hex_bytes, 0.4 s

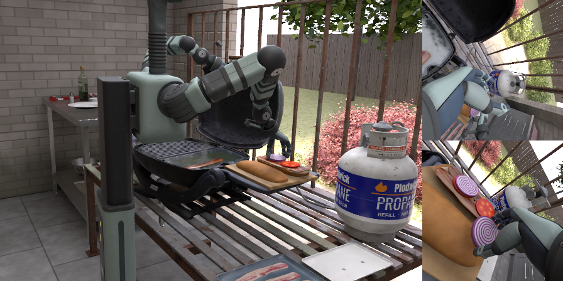R 264 414 1480, 0 100 0, 85 0 53, 69, tips 13 -2 104, 18 79 105, 3 80 105, -11 74 102. L 149 113 1678, 91 -1 -41, -27 -77 -58, 39, tips 12 -4 104, 13 -74 105, 6 -37 62, -8 -34 55. Base. Camera 772, 1 24 97, 100 -2 0

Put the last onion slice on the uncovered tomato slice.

8F5BD58987D27FF7D05398008008008008008008008008008008008008057F97FD800800800835800800800800800800800800800800800800800800800
